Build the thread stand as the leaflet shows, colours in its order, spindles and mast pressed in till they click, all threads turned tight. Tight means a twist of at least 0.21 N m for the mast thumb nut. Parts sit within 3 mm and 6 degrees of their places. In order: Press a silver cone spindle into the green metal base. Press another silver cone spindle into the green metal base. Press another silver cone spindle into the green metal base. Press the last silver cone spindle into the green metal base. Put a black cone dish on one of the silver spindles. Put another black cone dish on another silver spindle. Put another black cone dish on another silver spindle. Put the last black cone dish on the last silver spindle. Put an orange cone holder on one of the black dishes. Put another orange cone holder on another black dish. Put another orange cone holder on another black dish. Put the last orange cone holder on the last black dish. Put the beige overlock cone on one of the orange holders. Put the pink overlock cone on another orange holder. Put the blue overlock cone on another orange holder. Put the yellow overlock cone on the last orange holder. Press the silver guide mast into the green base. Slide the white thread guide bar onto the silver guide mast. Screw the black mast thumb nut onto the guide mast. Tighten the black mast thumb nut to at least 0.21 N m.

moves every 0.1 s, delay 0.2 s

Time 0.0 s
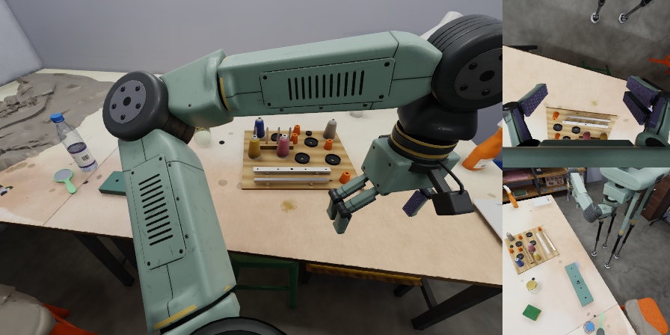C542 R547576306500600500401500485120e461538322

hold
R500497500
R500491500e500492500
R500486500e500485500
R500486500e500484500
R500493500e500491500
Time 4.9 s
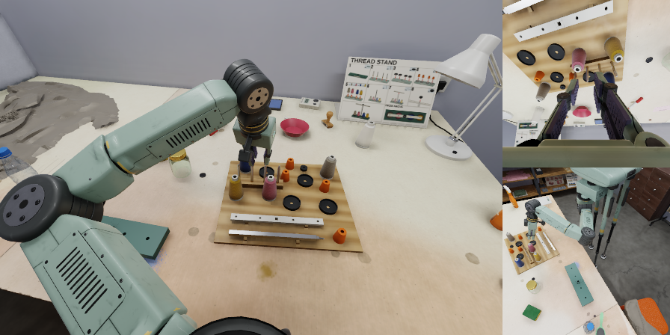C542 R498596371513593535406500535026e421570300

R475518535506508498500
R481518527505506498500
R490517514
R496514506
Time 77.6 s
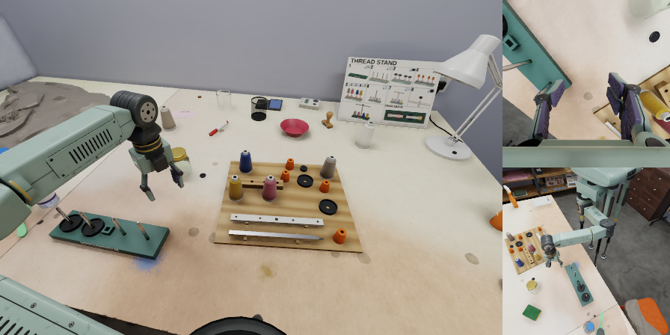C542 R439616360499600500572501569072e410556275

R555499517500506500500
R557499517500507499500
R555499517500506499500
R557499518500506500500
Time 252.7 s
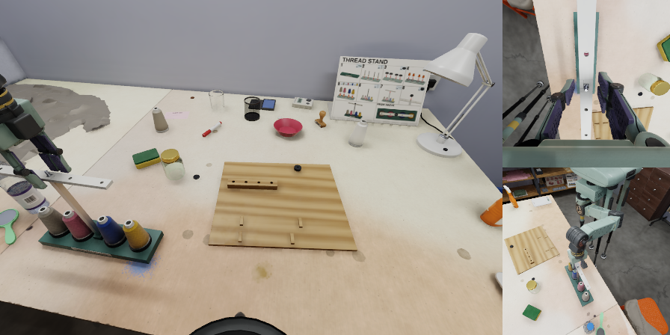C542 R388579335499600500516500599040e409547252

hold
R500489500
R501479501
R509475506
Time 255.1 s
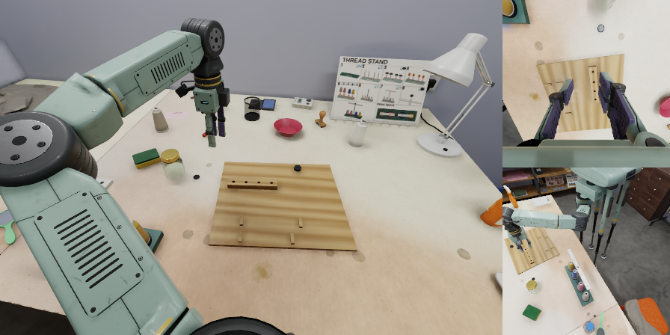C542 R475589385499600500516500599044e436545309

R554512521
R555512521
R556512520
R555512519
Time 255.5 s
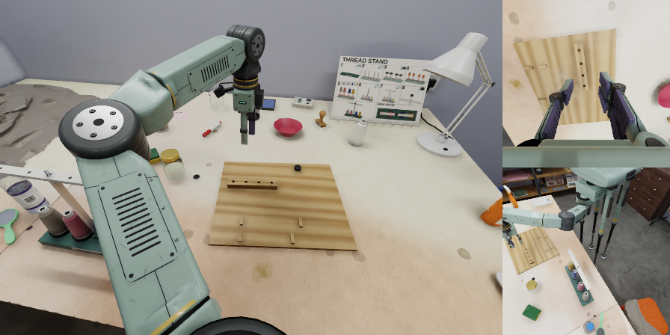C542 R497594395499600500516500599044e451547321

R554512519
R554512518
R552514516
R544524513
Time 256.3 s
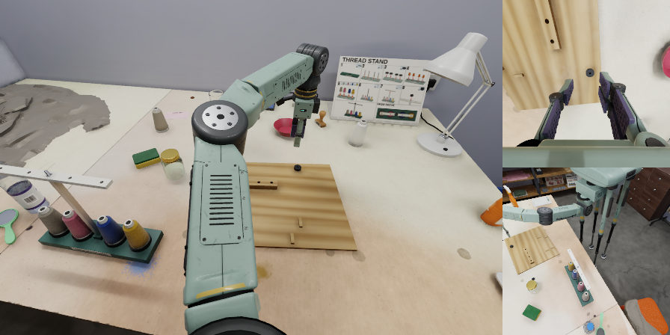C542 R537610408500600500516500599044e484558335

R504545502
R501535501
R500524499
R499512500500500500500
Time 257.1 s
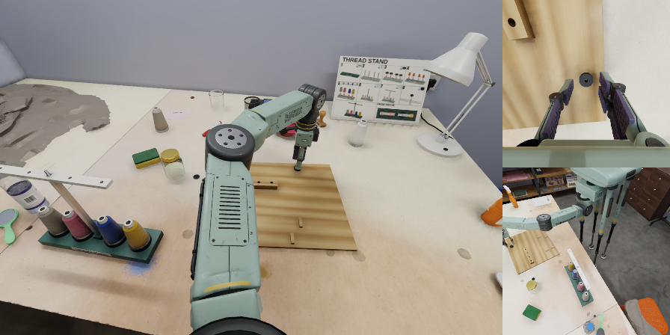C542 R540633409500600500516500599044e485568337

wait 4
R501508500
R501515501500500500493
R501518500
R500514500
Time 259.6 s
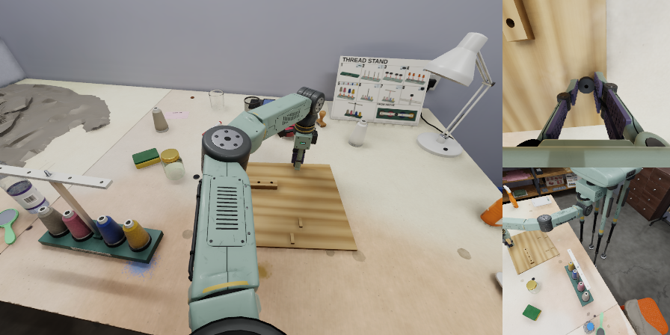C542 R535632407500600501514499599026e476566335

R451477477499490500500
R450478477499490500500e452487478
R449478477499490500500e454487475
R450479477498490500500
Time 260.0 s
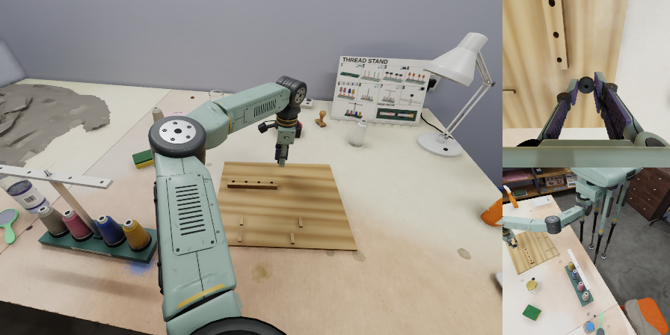C542 R517622398500600501500499600026e455558327

R451480477499490500500
R450478477499490500500
R449478476499490500500
R451479477499490500500
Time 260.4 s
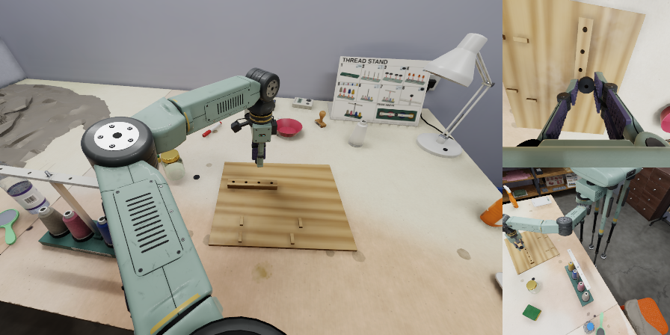C542 R497614388500600501486499599026e439552315

R451480477499490500500
R451479478499490500500
R450479477499490500500
R451479477499491500500e479493465
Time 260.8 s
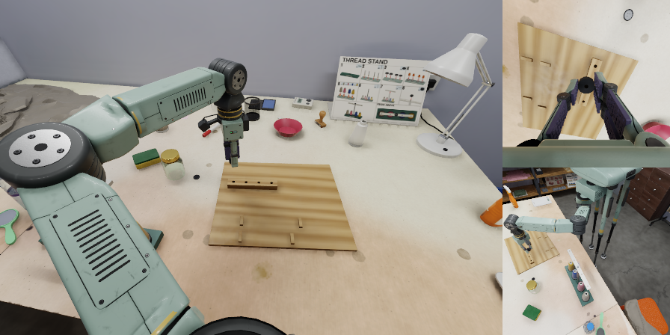C542 R477605379500600501473499596026e427547300

R450479477500490500500
R452479478500490500500
R451479477499490501500
R450479477499490500500
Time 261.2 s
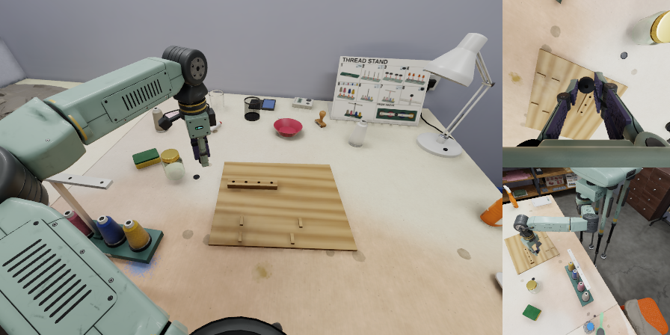C542 R457596369500600501459499591026e419543285

R450479477499491500500
R450479477500490500500
R452479478500490500500
R451479477500490501500e495496474
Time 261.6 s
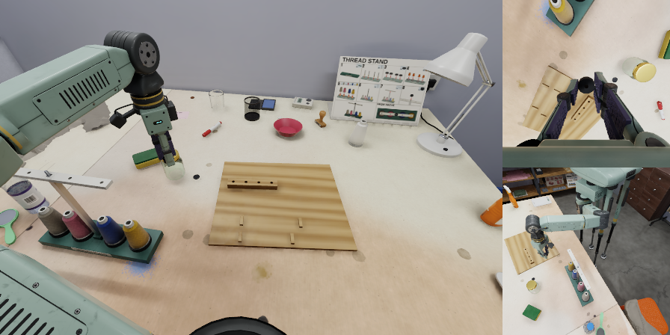C542 R437587360500600500448500585026e415540271

R451479477499491501500
R451480477499491500500
R451479477500490500500
R452480478500490501500e497501488
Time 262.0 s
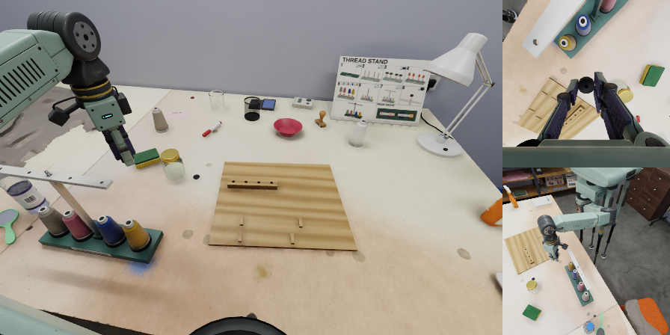C542 R417579350500600500436500577026e413538261

R454481479500491501500e497503492
R460484482499492500500e498504495
R468487485499493501500e499501497
R479491490500496501500
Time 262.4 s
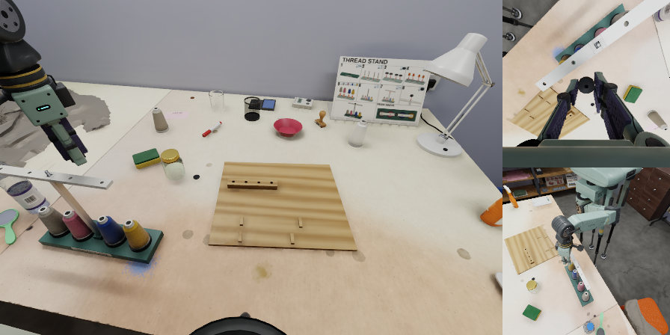C542 R397570341500600501427500568026e412539256

R490496496500498501500
hold
hold
hold
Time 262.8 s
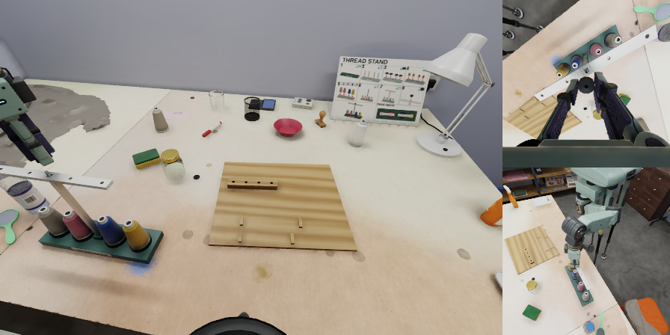C542 R390567337500600500423500564026e412539256

hold
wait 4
R497506496
R494511493
R494514493
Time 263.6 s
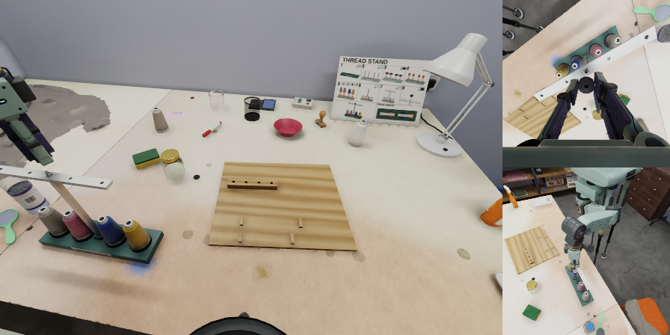C542 R390568337500600500423500564026e412539256

R497513497
R499513499
R500511500
R500507500
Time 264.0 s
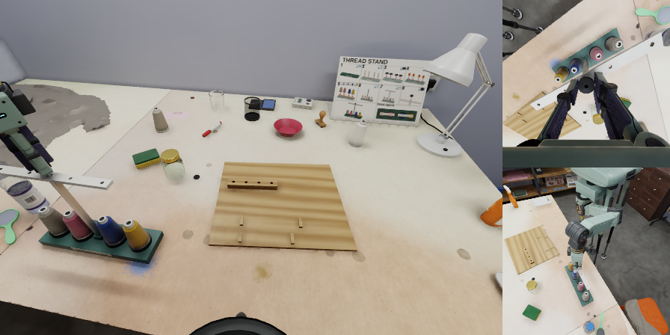C542 R388574335500600500423500564026e411542253

R500503500
hold
hold
R500501500500519500500
R500501500500539500500
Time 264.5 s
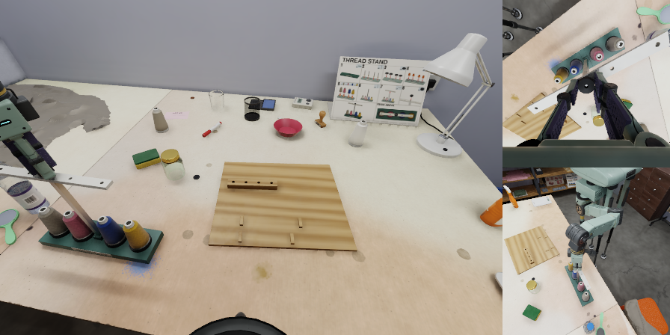C542 R388575335500600500423500564026e410543252

R500501500500552500500
R499501500500557500500
R499501500500558500500e500501500
R499501500500559500500
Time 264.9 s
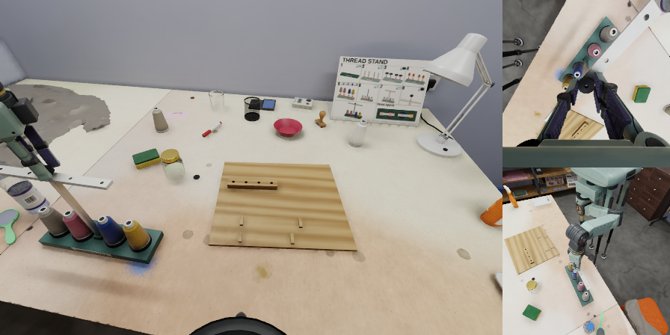C542 R388575335500600500467500594026e409546253

R499501500500558500500
R499501501500558500500e499504501
R499501501500558500500e502496498
R499501501500558500500
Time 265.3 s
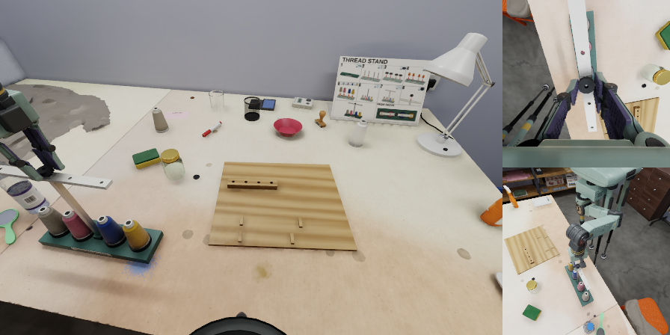C542 R388575335500600500547500588026e409546254

R499501501500558500500
R499501501501558500500e500499499
R500501501501559500500
R500501501501559500500
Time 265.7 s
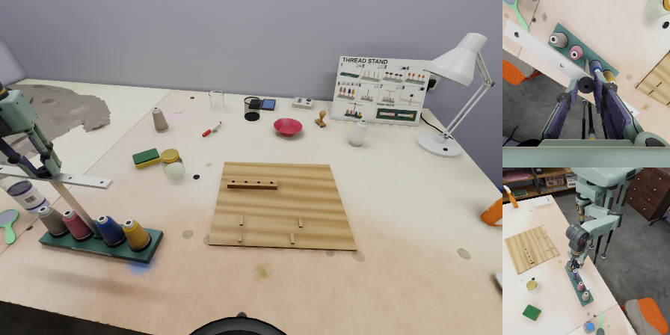C542 R388575335500600500596500527026e409546254

R500501502500558500500e499504502
R500501501500559500500e502495499
R500501501501559500500
R500502501501557500500
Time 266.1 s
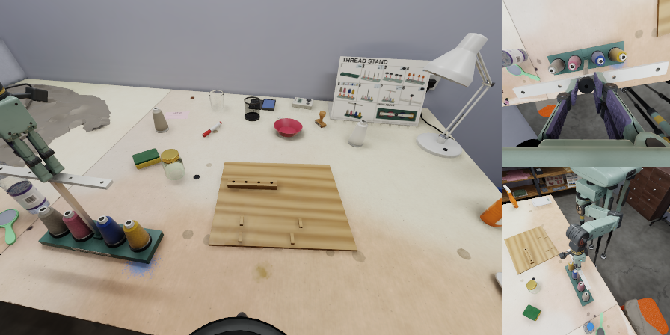C542 R388575335500600500584500446026e409546254

R500502501500558500500e501498499
R501502501500558500500
R501502501500559500500
R501502501500558500500e499504500
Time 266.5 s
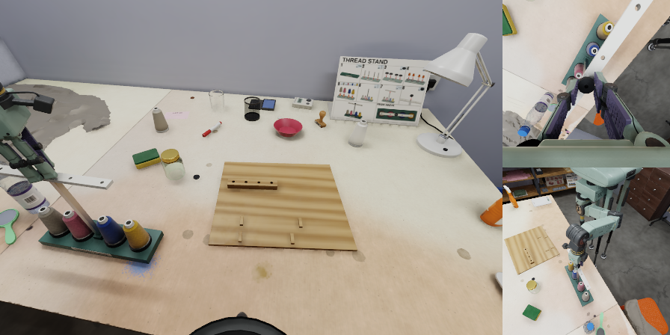C542 R388575335500600500518500402026e409545253

R501502501500559500500e502495497
R501502500500558500500
R500502500500552500500
R500502500500545500500
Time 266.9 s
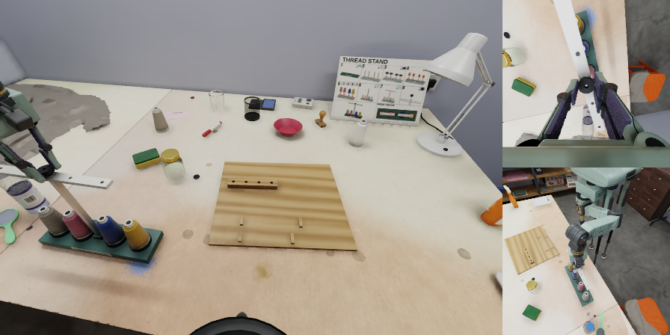C542 R388575335500600500441500419026e409545253

R501502500500529500500
hold
hold
hold
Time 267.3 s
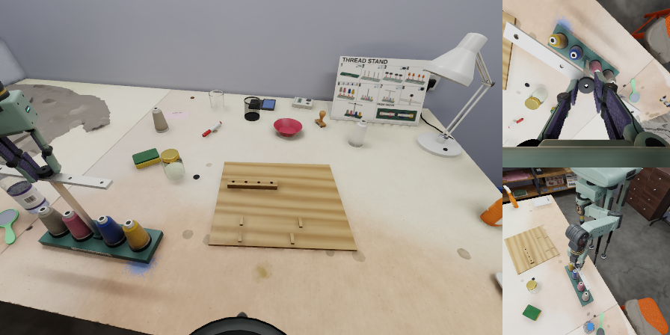C542 R388575335500600500408500460026e409547254

R500502500500500500512
hold
hold
R500499500
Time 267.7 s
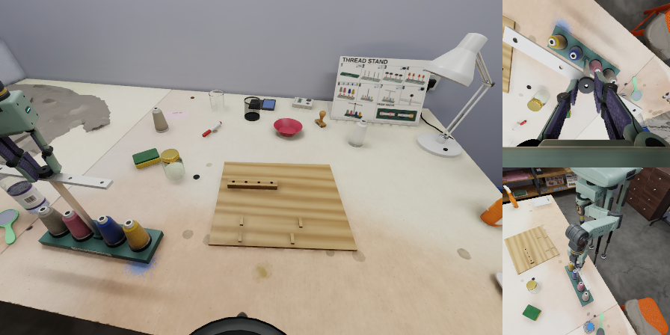C542 R388576335500600500408500461030e409547254

hold
hold
hold
R500500500500477500500
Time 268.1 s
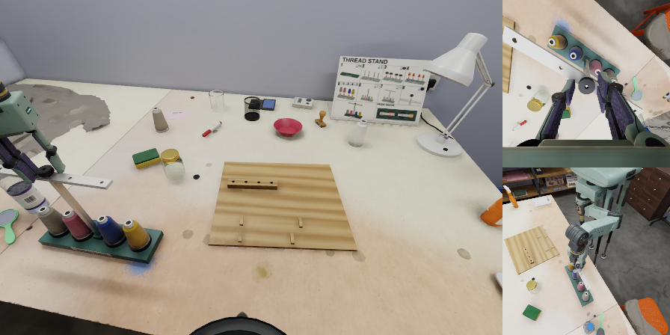C542 R388575335500600500408500460038e409547254

R500500500500454500500
R500500500500442500500
R500499500501440500500
R500500500501441500500
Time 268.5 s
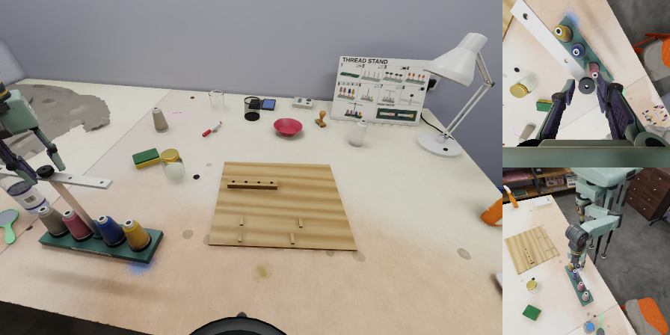C542 R388576335500600500440499420038e409545253

R500500500500440499500e505487497
R500500500500442499500
R500499500500440500500e503493499
R500499500500442500500e500500500
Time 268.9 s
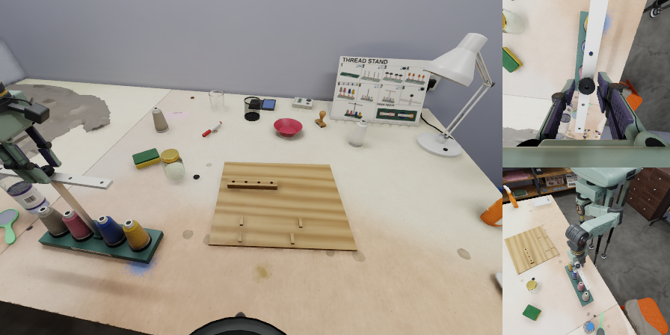C542 R388576335500600500519500402038e411541252

R500500500500440500500e499503500
R500500500500441500500e499502500
R500500500500442500500
R500499500500442500500e500500500
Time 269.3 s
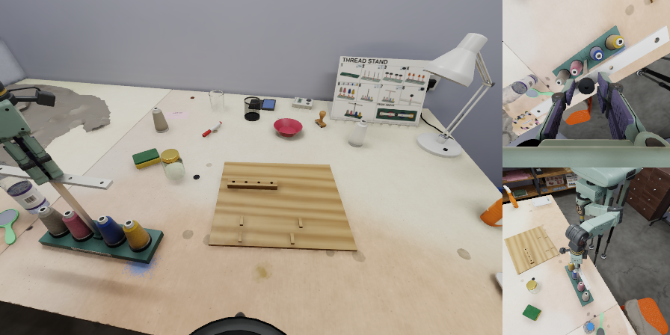C542 R388575335500600500585500448038e411541252

R500500500500440500500
R500500500500441500500e500501500
R500500500500441500500e500501500
R500500500500441500500e499503500
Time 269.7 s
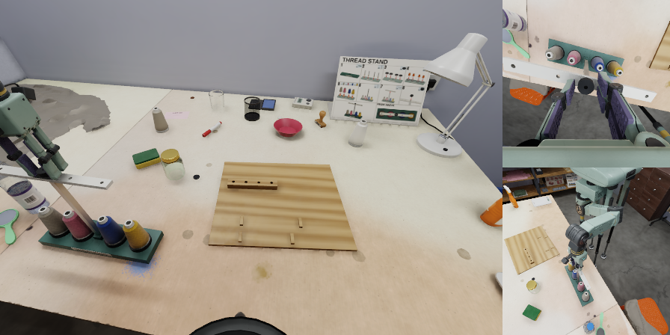C542 R388575335500600500596500528038e412540252

R500500500500442500500e499502500
R500499500500440500500
R500500500500441500500e500499500
R500500500500440500500e499501500
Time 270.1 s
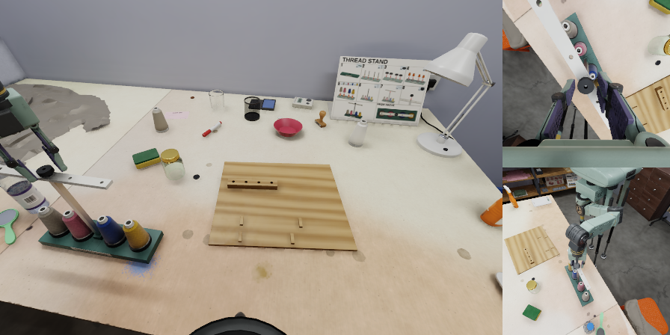C542 R388575335500600500545500589038e411540252

R500500500500442500500e499502500
R500500500500441500500e500501501
R500499500500441500500e500501501
R500500500500441500500
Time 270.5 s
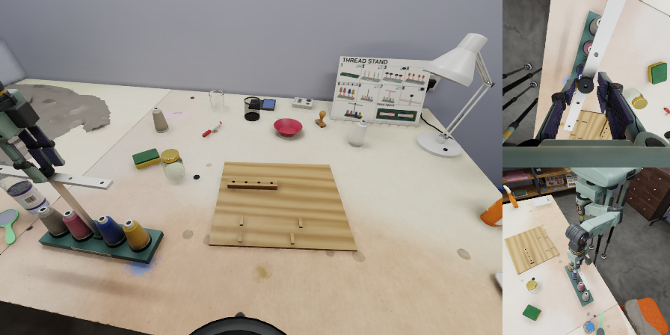C542 R388575335500600500463500593038e411541252

R500500500500441500500e500499500
R500500500500444500500e499502500
R500500500500451499500
R500500500500470499500
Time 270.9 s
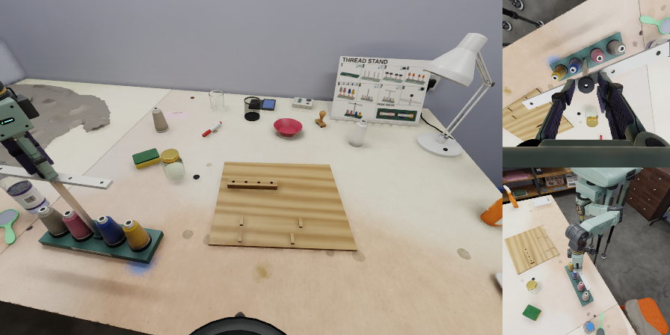C542 R388575335500600500407500537038e411541252

R500499500500488500500
hold
R500500500500500500462
hold
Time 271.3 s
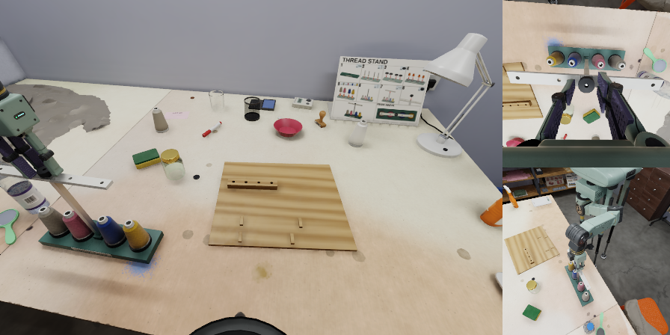C542 R388575335500600500401500511038e412540252

hold
hold
hold
hold
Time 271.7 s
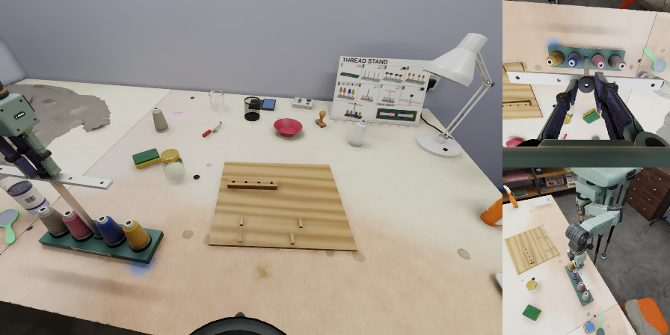C542 R388575335500600500401500511027e412540252

R500500500500504500500
R500500500500520500500e497507501
R500500500500538500500
R500500500500549500500
